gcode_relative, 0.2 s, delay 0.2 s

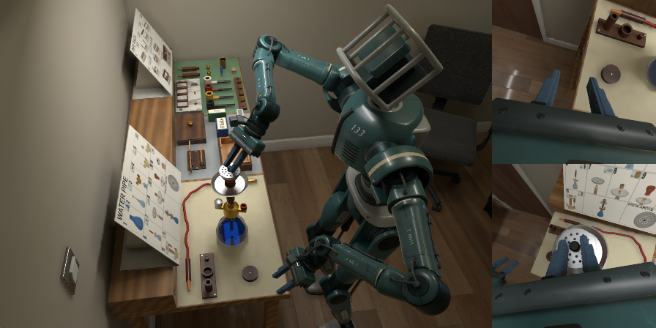R 495 25 370, 59 33 -74, 49 -87 0, 20. L 382 313 134, 64 3 -77, 5 -100 0, 44. Base. Camera 563 926 1291, -9 -70 -71, -99 13 0

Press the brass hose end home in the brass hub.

T1 G91 G1 X-3.6 Y-1.5 Z3.3 A0.0 B0.0 C0.0 S28.2
